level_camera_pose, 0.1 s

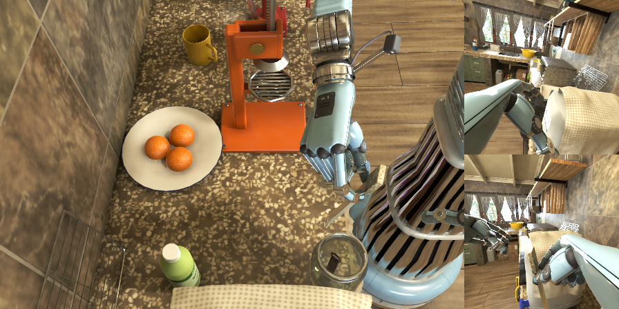R 159 593 308, 53 76 -39, -46 -13 -88, 0, tips 17 73 127, 17 104 128, 7 68 74, -9 63 64, -21 62 56. L 240 569 171, -74 67 5, -2 -9 100, 108, tips 16 -23 126, 25 -155 127, 7 -155 127, -11 -156 122, -28 -156 103. Camera 983, -6 85 53, 100 7 0
R540648327553576461454487412000t500500500i500500500m500500500r500500500l500500500 L560642293426567505498491600108t500500500i500500500m500500500r500500500l500500500

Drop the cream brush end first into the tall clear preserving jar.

R541648322557569456451485414000t501503499i501496499m501499500l501499500
